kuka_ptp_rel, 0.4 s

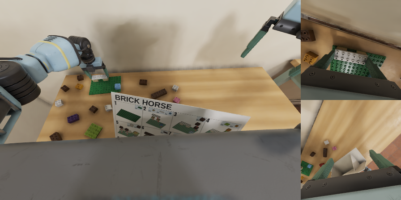R joints 134 68 -79 118 -71 110 -87, 398 -340 352, 0 0 -100, -65 -76 0, 110. L joints 106 24 -97 41 -87 75 -158, 664 297 41, 0 -1 -100, 8 -100 1, 95. Torso joints 403. Base. Head -3 60. Camera 180 -4 550, 50 -3 -87, -5 -100 0

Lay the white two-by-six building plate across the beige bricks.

R: PTP_REL {A1 0.02, A2 0.11, A3 0.02, A4 0.14, A5 0.04, A6 -0.01, A7 0.03}
L: PTP_REL {A1 0.43, A2 0.61, A3 -0.02, A4 1.28, A5 -0.12, A6 0.24, A7 0.70}
L: GRIP(85.0)
